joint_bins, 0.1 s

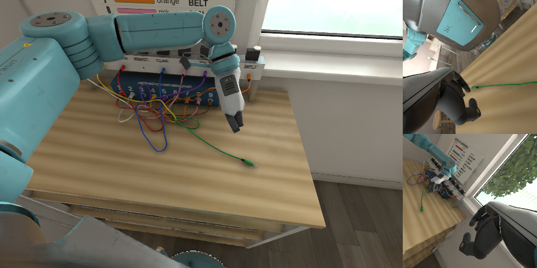R joints 81 96 -44 126 116 -55 -5, 432 -303 255, 16 23 -96, 76 59 27, 10, tips 17 29 106, 18 65 107, 6 44 74. L joints 104 30 -91 86 124 -77 -98, 501 70 98, 20 -16 -97, 82 57 7, 10, tips 18 -29 106, 18 -65 108, 6 -43 74. Torso joints 201. Base. Camera 183 28 446, 56 23 -79, 38 -92 0

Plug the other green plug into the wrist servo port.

128 128 128 128 128 128 128 29 128 128 128 128 128 128 128 128 128 124 114 128 118 129 117 108 27 128 128 128 128 128 128 128 128 128 128 128 128 128
